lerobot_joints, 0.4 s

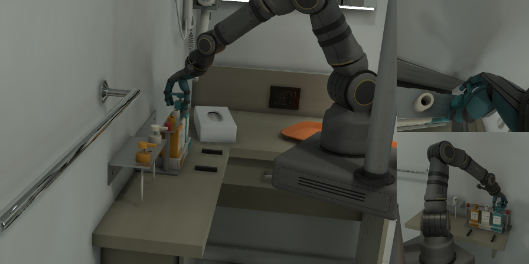R joints -51 25 -46 110 14 18 11, 536 66 142, -1 0 -100, 99 -17 -1, 48, tips 13 9 105, 18 69 106, 3 69 106. Torso joints 580. Base. Camera -360 1397 571, 50 -81 -30, -84 -54 5
{"j1.pos": -50.8, "j2.pos": 24.9, "j3.pos": -46.1, "j4.pos": 110.2, "j5.pos": 13.8, "j6.pos": 17.9, "j7.pos": 10.7, "grip.pos": 59, "thumb_x.pos": 12.8, "thumb_y.pos": 8.7, "thumb_z.pos": 104.6, "index_x.pos": 18.4, "index_y.pos": 69.0, "index_z.pos": 105.6, "middle_x.pos": 2.8, "middle_y.pos": 69.3, "middle_z.pos": 105.6, "t1.pos": 579.6, "forward.pos": 0.0, "left.pos": 0.0, "turn_left.pos": 0.0}

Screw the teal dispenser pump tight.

{"j1.pos": -5.2, "j2.pos": 19.9, "j3.pos": -4.4, "j4.pos": 107.5, "j5.pos": 41.2, "j6.pos": 24.0, "j7.pos": -57.6, "grip.pos": 62, "thumb_x.pos": 13.0, "thumb_y.pos": 7.3, "thumb_z.pos": 104.5, "index_x.pos": 17.4, "index_y.pos": 70.6, "index_z.pos": 105.6, "middle_x.pos": 3.8, "middle_y.pos": 70.3, "middle_z.pos": 105.6, "t1.pos": 579.9, "forward.pos": 0.0, "left.pos": -0.1, "turn_left.pos": 0.0}
